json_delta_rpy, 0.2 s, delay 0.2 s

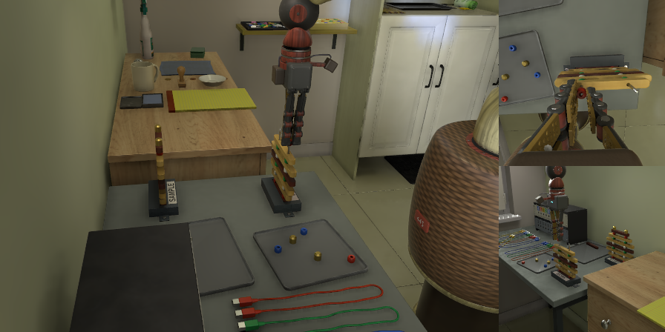R 498 -135 976, 0 0 -100, 6 -100 0, 12. Base. Camera 735 781 1384, -14 -88 -46, -99 14 3

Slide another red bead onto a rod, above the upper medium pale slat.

{"arm": {"position": {"x": -0.3, "y": -0.1, "z": -4.7}, "rotation": {"roll": 0.0, "pitch": 0.2, "yaw": 0.0}, "grip": 0.19}}
